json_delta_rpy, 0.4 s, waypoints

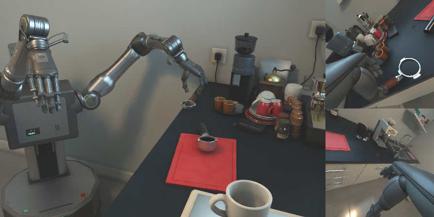R 709 23 230, 0 0 -100, 100 0 0, 114, tips 18 -13 147, 25 124 148, 5 125 149, -15 125 145, -33 123 122. L 473 702 73, -10 8 -99, -63 -77 0, 42, tips 18 -26 148, 25 -86 149, 5 -85 149, -15 -86 145, -32 -89 130. Camera 1728 -57 657, -82 39 -43, 42 91 2

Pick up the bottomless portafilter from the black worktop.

{"right": {"position": {"x": 0.1, "y": 1.0, "z": -0.1}, "rotation": {"roll": 0.0, "pitch": -0.1, "yaw": 0.0}}, "left": {"position": {"x": -2.5, "y": 0.6, "z": -49.0}, "rotation": {"roll": -0.1, "pitch": 0.1, "yaw": -1.5}, "grip": 0.35, "thumb": {"thumb_x": 0.0, "thumb_y": -2.0, "thumb_z": 0.0}, "index": {"index_x": 0.0, "index_y": 2.0, "index_z": 0.0}, "middle": {"middle_x": 0.0, "middle_y": 1.0, "middle_z": 0.0}, "ring": {"ring_x": 0.0, "ring_y": 2.0, "ring_z": 0.0}, "little": {"little_x": 0.0, "little_y": 3.0, "little_z": 0.0}}}
